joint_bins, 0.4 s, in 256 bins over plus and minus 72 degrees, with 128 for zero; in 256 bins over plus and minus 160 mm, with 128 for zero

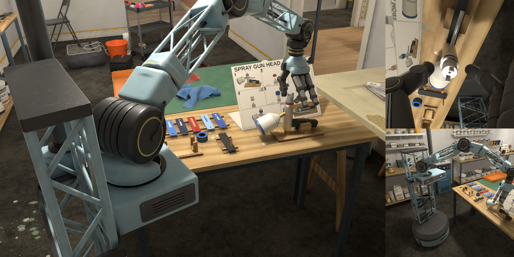R joints -28 60 -18 59 17 66 104, 875 299 998, -4 -1 -100, -5 -100 1, 56, tips 0 -40 176, 30 115 166, 0 39 177, -30 118 162. Torso joints 592. Base. Camera -149 -696 1628, 42 76 -49, 87 -50 -4

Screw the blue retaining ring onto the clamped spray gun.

128 126 128 128 128 130 128 100 128 128 128 128 128 128 128 129 129 128 130 125 128 128 128 128
